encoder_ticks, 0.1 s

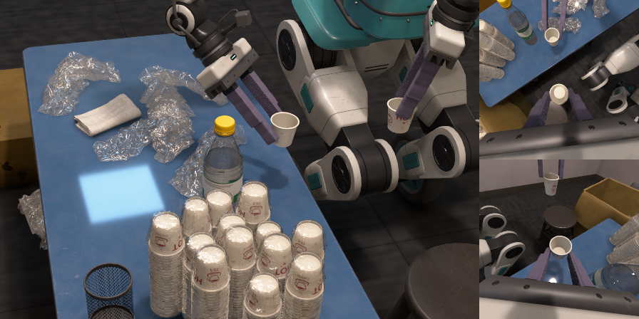R joints -1 123 -78 125 50 38 5, 244 -392 574, 53 49 -69, 69 -73 2, 43. L joints 88 -14 -83 72 -86 84 -35, 356 -208 670, -13 -23 -97, -86 50 0, 46. Torso joints 72. Camera 1278 -889 1387, -73 30 -61, 35 94 4
2033,3450,1165,3472,2613,2484,2109,43,3050,1887,1100,2863,1074,3001,1653,46,72

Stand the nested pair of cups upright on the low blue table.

2015,3428,1280,3519,2581,2390,2136,43,3050,1887,1100,2862,1074,3001,1652,45,72
